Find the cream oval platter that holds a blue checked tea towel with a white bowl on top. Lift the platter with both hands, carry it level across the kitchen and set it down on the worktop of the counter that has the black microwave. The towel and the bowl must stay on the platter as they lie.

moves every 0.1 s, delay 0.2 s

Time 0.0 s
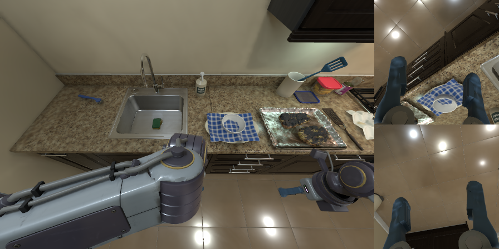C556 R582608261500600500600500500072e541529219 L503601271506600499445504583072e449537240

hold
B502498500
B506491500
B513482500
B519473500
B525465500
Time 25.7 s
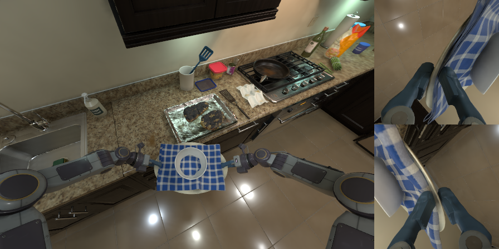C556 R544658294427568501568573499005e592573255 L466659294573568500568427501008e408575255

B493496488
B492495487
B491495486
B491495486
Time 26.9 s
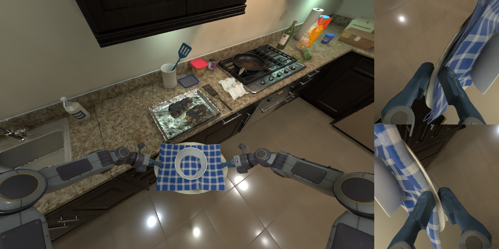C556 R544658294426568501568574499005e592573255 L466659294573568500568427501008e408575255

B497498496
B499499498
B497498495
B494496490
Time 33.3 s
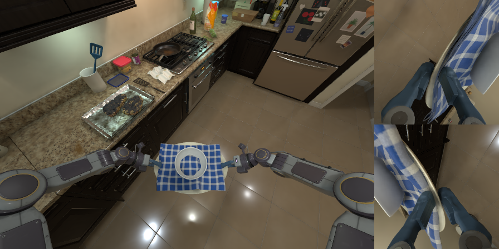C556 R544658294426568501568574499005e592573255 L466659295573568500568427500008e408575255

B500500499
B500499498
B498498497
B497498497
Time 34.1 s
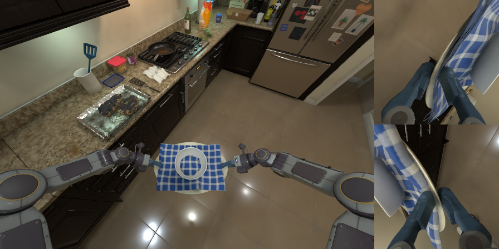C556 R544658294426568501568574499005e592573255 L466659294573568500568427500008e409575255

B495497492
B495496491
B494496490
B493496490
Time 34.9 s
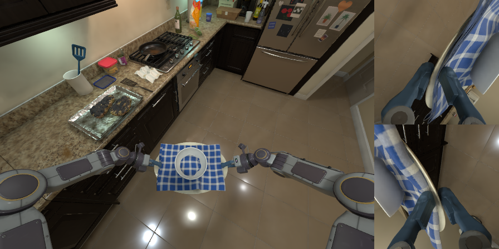C556 R544658294427568501568573499005e592573255 L466659294573568500568427500008e408575255

B492495487
B492495486
B491495486
B491494486
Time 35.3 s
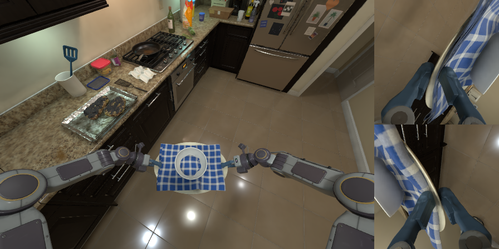C556 R544658294427568501568573499005e592573255 L466659294573568500568427501008e408575255

B491494485
B491494485
B490494485
B490494485
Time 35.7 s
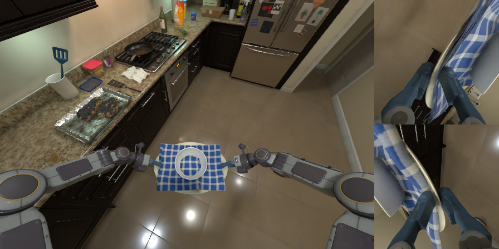C556 R544658294427568501568573499005e592573255 L466659294573568500568427500008e408575255

B490494484
B491494484
B491494484
B490495485
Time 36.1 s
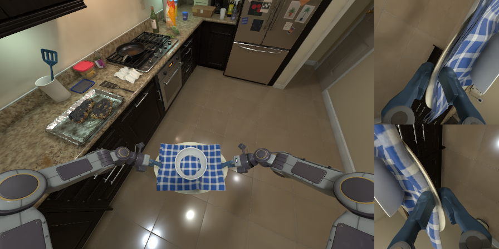C556 R544658294427568501568573499005e592573255 L466659294573568500568427500008e408575255

B490495485
B490494485
B491494485
B491494485
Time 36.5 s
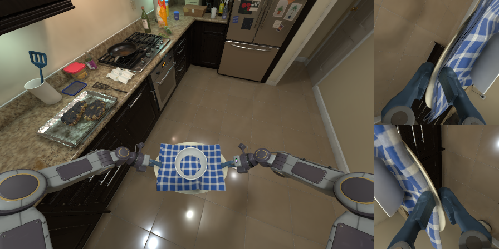C556 R544658294426568501568574499005e592573255 L466659294573568500568427501008e408575255

B491495485
B491495486
B491495486
B492495487
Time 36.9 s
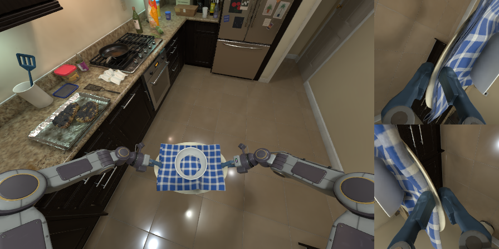C556 R544658294427568501568573499005e592573255 L466659294573568500568427500008e408575255

B492495487
B493495488
B493495488
B493496489
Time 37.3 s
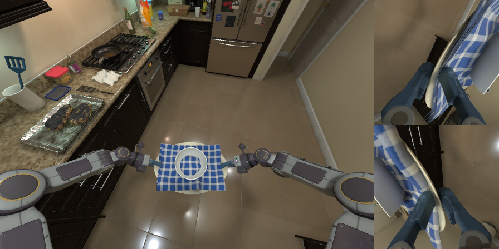C556 R544658294426568501568574499005e592573255 L466659294573568500568427500008e408575255

B493496489
B494496490
B495497491
B495497492
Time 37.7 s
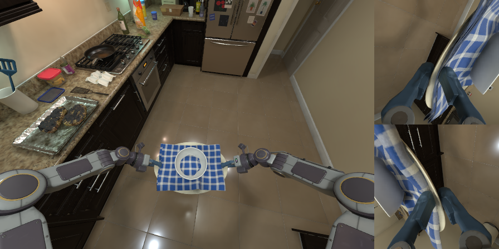C556 R544658294426568501568574499005e592573255 L466659294573568500568427500008e408575255

B495497493
B496497494
B496498494
B497498495
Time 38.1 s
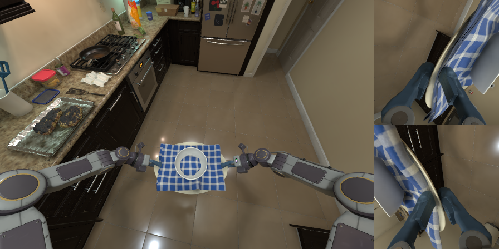C556 R544658294427568501568573499005e592573255 L466659294573568500568427500008e408575255

B498499496
B498499497
B498499497
hold
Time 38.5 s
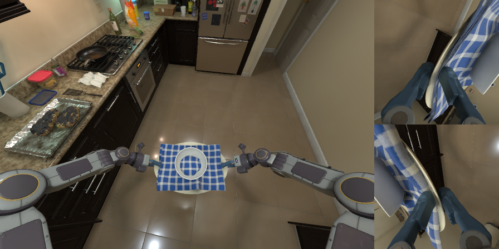C556 R544658294427568501568573499005e593573254 L466659294573568500568427500008e409575255

hold
B500500499
B498499497
B496498494
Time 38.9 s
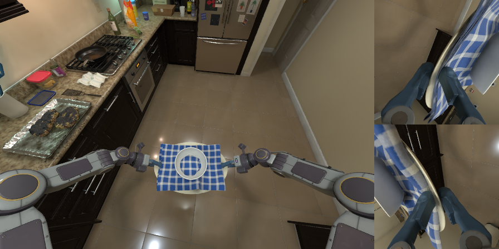C556 R544658294427568501568574499005e593573254 L466659294573568500568427500008e409575255

B495497492
B494496490
B493495489
B492495488
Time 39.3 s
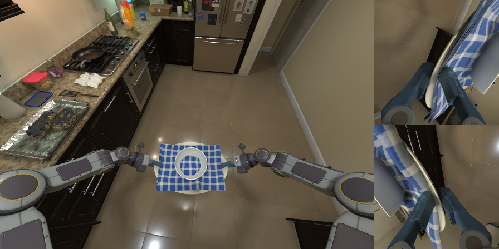C556 R544658294427568501568573499005e592573255 L466659294573568500568427500008e408575255

B492495487
B491495486
B491495485
B491494485
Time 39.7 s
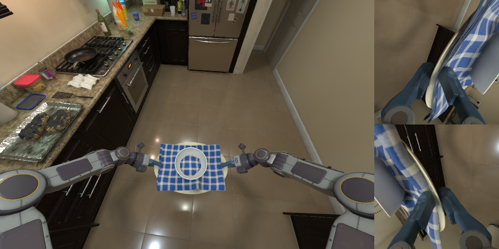C556 R544658294426568501568574499005e592573255 L466659294573568500568427500008e408575255

B492494486
B492495487
B493496488
B493496490
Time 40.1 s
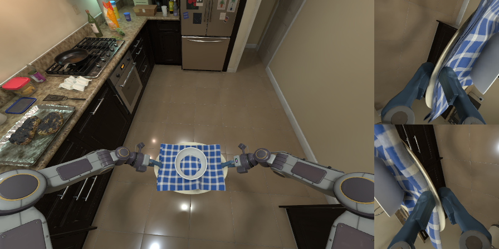C556 R544658294427568501568573499005e592573255 L466659294573568500568427500008e408575255

B495497492
B496498494
B497498495
hold
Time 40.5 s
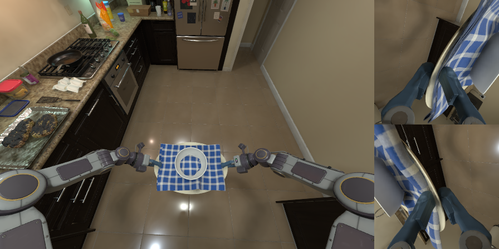C556 R544658294427568501568573499005e592573255 L466659294573568500568427500008e408575255

B499499498
B497499495
B495497491
B493496489
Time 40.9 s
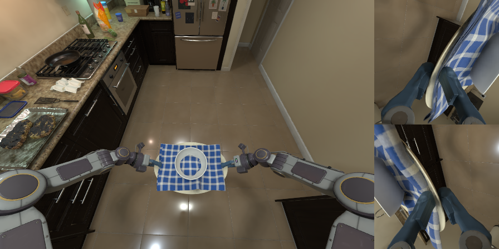C556 R544658294426568501568574499005e593573254 L466659294573568500568427500008e409575255

B494496490
B496497494
B499498497
B502497495
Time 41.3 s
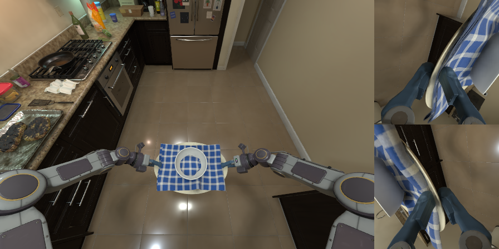C556 R544658294427568501568573499005e592573255 L466659294573568500568427500008e408575255

B504493489
B507488481
B510484474
B512479467
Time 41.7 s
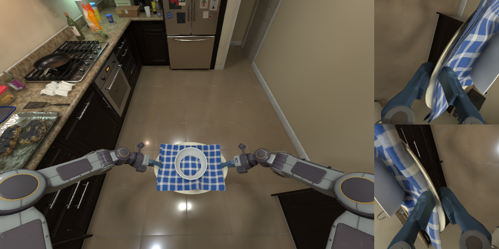C556 R544658294426568501568574499005e592573254 L466659294573568500568427500008e408575254

B514475461
B516471455
B518467449
B520463443
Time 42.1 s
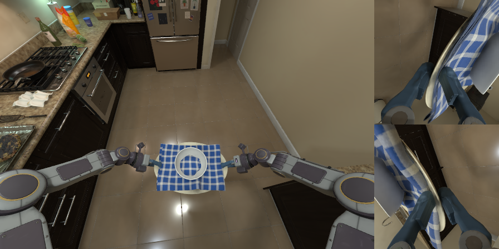C556 R544658294427568501568573499005e590573255 L466659294573568500568427500008e406575253

B521460438
B523457433
B524454429
B525451425
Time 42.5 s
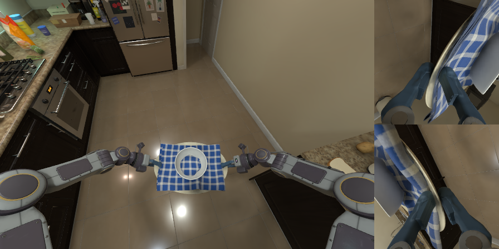C556 R544658294426568501568574499005e589573255 L466659295573568500568427500008e405575251

B526449422
B527447419
B528446417
B528445415
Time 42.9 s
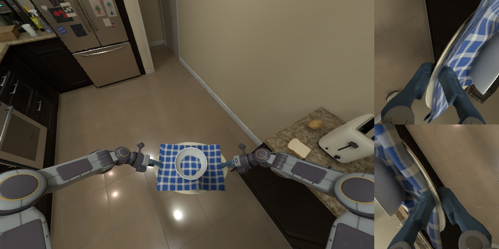C556 R544658294427568501568574499005e588573255 L466659294573568500568427500008e404575250

B528444414
B529443413
B529443413
B529443413
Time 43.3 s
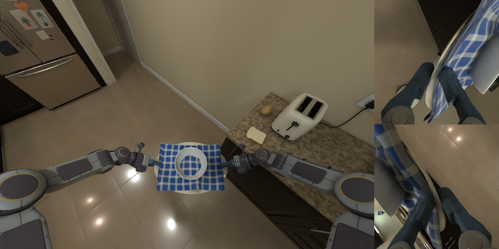C556 R544658294426568501568574499005e588573255 L466659295573568500568427500008e404575250

B528444415
B528445417
B527447419
B526449421
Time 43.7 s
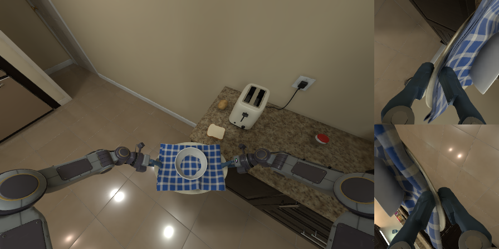C556 R544658294427568501568573499005e588573255 L466659295573568500568427500008e404575250

B525452425
B524454429
B523457433
B521460438
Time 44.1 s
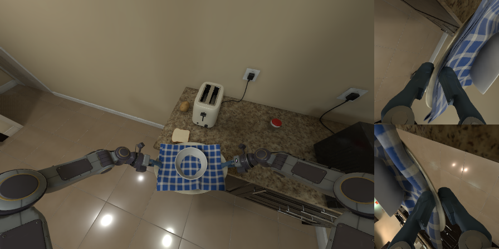C556 R544658294427568501568573499005e589573255 L466659295573568500568427500008e405575251

B520463443
B518467448
B516471454
B514475461
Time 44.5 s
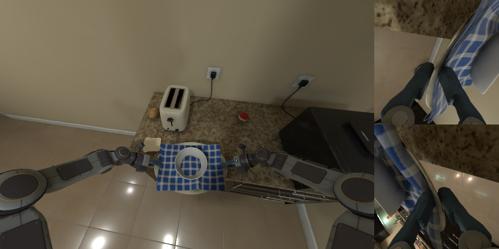C556 R544658294426568501568574499005e590573255 L466659294573568500568427500008e406575252

B512479468
B510484474
B507488480
B505492487
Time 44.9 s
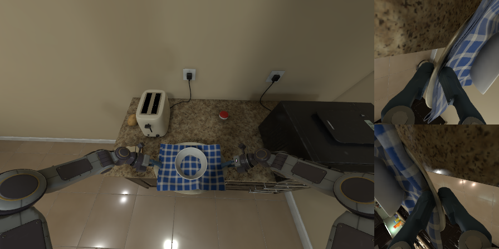C556 R544658294427568501568573499005e591573254 L466659294573568500568427500008e407575254

hold
hold
hold
hold
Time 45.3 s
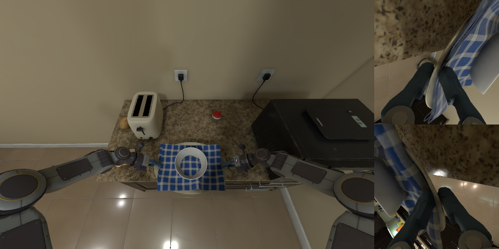C556 R544658294427568501568573499005e593573254 L466659294573568500568427500008e409575255

hold
hold
hold
R500500501500500500500 L500500501500500500500
hold
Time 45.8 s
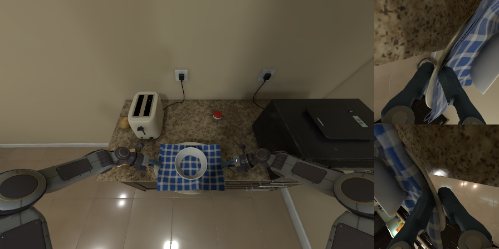C556 R544658294427568501568573499005e593573254 L466659294573568500568427500008e409575255

hold
hold
hold
hold
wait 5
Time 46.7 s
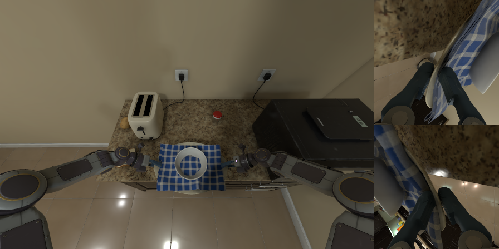C556 R544658294426567500567574499005e593574254 L466659294574567500567426500007e409576255

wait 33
R499500510 L499500510
R497503521 L497503521
R495507534 L496507534
R494511541 L494511541
R494516544 L494516544
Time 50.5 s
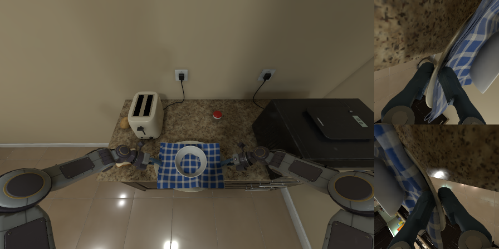C556 R544659298426567500567574499005e592575255 L465660298574567499567426500007e409577256

R494519544 L494520544
R494524541 L495524541
R495527536 L496527536
R496529528 L497529528
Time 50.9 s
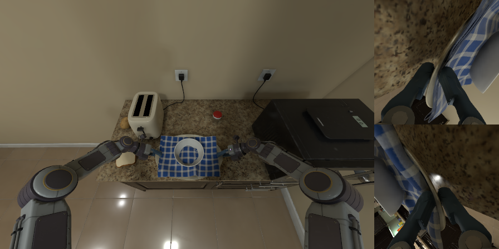C556 R542665311426567499567574499005e587587260 L463665311574567499567426500007e415588261

R497529519 L498529519
R498526511 L499527511
R499523505 L499523505
R499518503 L500518503
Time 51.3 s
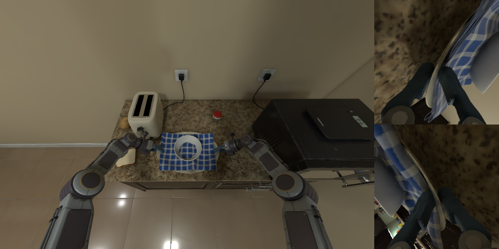C556 R540674320426567500567574499005e579604262 L462674320574567499567426500007e423604263

R500513502 L500513502
R500509502 L500509502
R500506502 L500506502
hold
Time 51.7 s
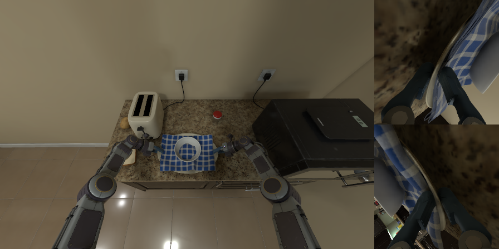C556 R540680320426567500567574499005e574614261 L462680320574567499567426500007e429614261

hold
hold
hold
hold
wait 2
